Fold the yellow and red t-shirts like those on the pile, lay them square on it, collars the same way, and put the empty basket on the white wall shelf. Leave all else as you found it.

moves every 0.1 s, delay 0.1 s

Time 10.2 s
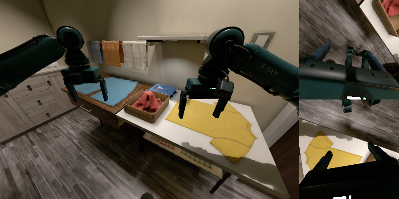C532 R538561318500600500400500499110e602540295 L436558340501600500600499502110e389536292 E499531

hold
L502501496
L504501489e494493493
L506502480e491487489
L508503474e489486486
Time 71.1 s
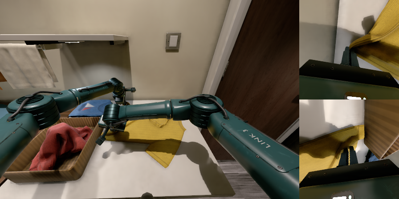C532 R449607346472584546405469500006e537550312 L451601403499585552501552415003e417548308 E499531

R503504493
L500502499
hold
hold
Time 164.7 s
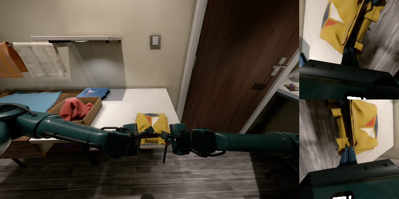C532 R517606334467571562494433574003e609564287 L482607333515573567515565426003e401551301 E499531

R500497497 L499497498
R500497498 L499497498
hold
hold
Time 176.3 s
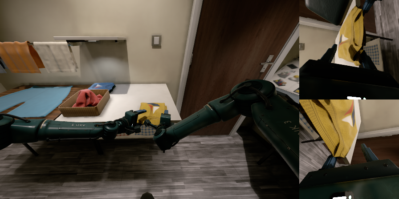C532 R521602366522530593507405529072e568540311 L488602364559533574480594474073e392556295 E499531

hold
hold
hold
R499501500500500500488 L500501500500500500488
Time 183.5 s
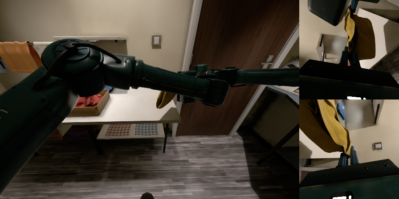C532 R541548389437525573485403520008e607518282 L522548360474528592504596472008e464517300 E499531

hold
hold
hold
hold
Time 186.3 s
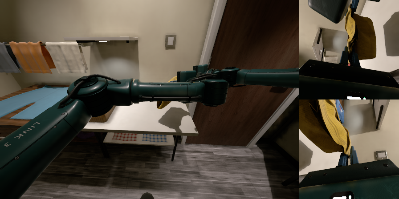C532 R541548389437525573485403520008e609519278 L522548360474528592504596472008e463535304 E499531

B565516538
B567516540
B568517541
B569517541
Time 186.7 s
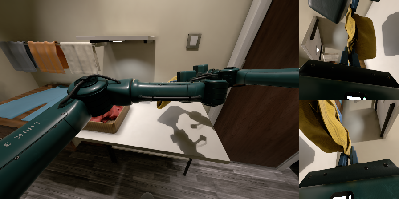C532 R541548389437525573485403520008e610519277 L522548360474528592504596472008e463535303 E499531

B567517540
B564516538
L500499499 B560515536
B555513533
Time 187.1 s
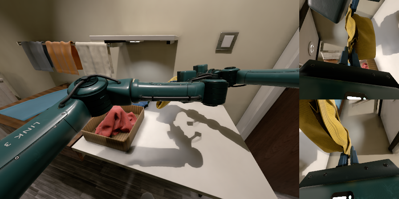C532 R541548389437525573485403520008e610519277 L522548360474528592504596472008e463535304 E499531

B548511529
B541509524
B533507519
B524505514
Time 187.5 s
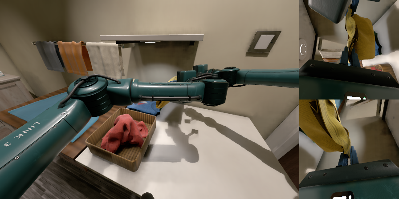C532 R541548389437525573485403520008e609519280 L522548360474528592504596472008e462535305 E499531

B515503509
hold
hold
hold
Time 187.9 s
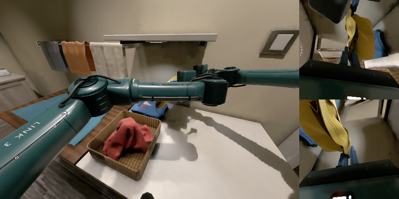C532 R541548389437525573485403520008e608519282 L522548360474529592504596472008e461535306 E499531

hold
hold
hold
hold
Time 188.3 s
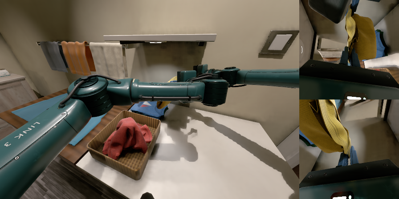C532 R541548389437525573485403520008e608519282 L522548360474528592504596472008e461535307 E499531

hold
hold
hold
hold
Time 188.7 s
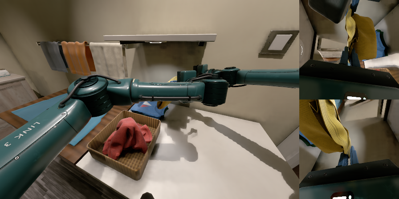C532 R541548389437525573485403520008e608519282 L522548360474528592504596472008e461535307 E499531

hold
hold
hold
hold
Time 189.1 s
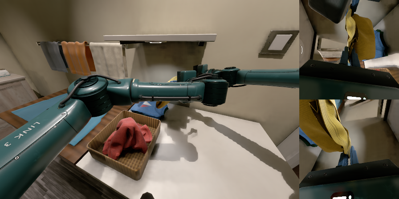C532 R541548389437525573485403520008e608519282 L522548360474528592504596472008e461535307 E499531

hold
hold
hold
hold
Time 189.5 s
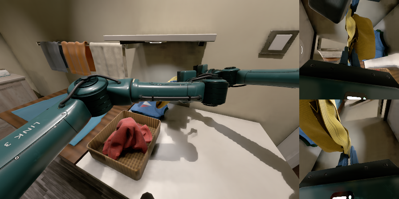C532 R541548389437525573485403520008e608519282 L522548360474528592504596472008e461535307 E499531

R495500503500499500500 L496500502500499500500
R490501507 L492501505500498500500
R485502510501498501500 L488502509500498500500
R483502511501497501500e487503515 L486502510501497501500
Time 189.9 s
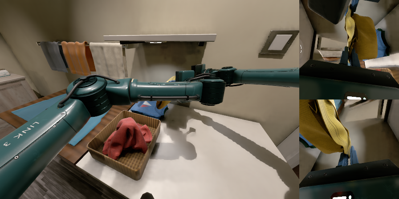C532 R539548391436524573485403520008e607519284 L520548362472528592505596472008e460535307 E499531

R482502512501497501500e484500516 L485502510501497501500
R481501513501497501500 L484502510501497501500
R481502512501497501500 L484502511500497501500
R481503512501497501500 L485503511500496501500
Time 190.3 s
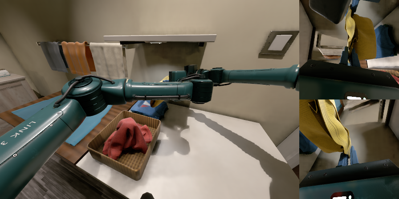C532 R531549396432522570486403518008e601521291 L513549366468527591504596473008e457535308 E499531

R481503512501497501500 L484502510500496501500
R481503512501497501500 L483503510501497501500
R481503511501497501500 L483503510501497501500
R481503511501497501500 L483503509501497500500
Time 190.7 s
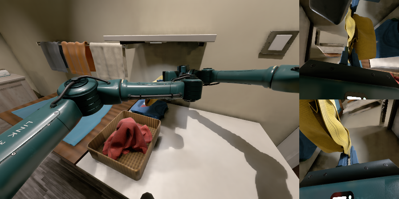C532 R522551401428521567487402516008e594523297 L506551371463525589503597474008e453536309 E499531

R480503511 L483503509500498500500
R480503511501499500500 L483504510500498500500
R481504510501499500500 L483504510
R481504510 L483504510500498500500
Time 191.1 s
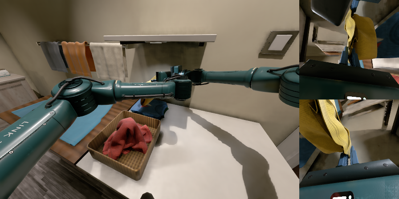C532 R514552406426519565487402515008e586526302 L499552375460525588504597475008e449537310 E499531

R480505510500499500500 L482505509
R480505510 L481505509
R481506511500499499500 L481505509500499500500
R481506510 L482505509e487499500
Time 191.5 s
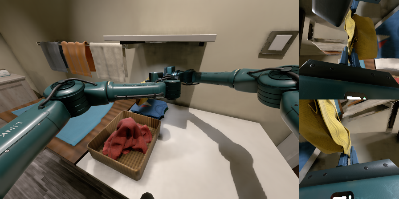C532 R506554410425519564487402515008e577529307 L491554379459525588504597474008e443539311 E499531

R481506510500499500500 L482506509500499499500
R481506509500499500500 L481505509500498499500
R481506509 L482506509
R483506508501499500500 L484506508500499500500
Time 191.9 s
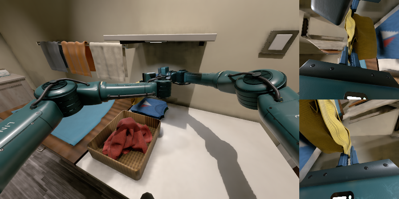C532 R498556414424520562487402515008e567532310 L484556383457525587505597475008e437539311 E499531

R486505507 L486505506
R490504505 L490503504
R495502502 L495501502
hold
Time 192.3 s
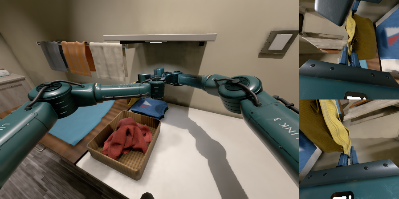C532 R492558417424519562487402514008e558537312 L478558385456525586505597475008e433540311 E499531

L500500500
hold
hold
hold
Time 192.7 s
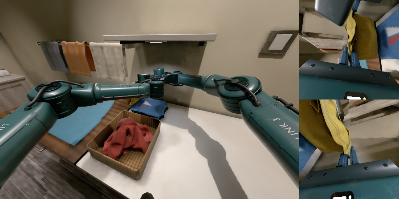C532 R492558417424519562487402514008e558537312 L478558385456525586505597475008e432540311 E499531

hold
R500499500
hold
hold
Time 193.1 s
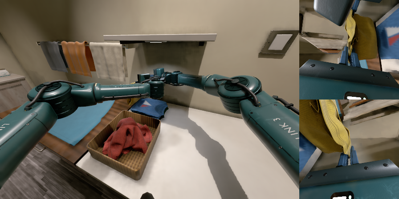C532 R492558417424519562487402514008e558537312 L478558385456525586505597475008e432540311 E499531

hold
R500500500500499500500
hold
hold
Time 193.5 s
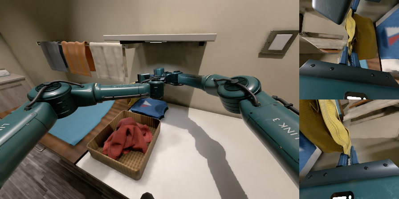C532 R492558417423519561487402514008e558537312 L478558385456525586505597475008e432540311 E499531

hold
hold
hold
hold
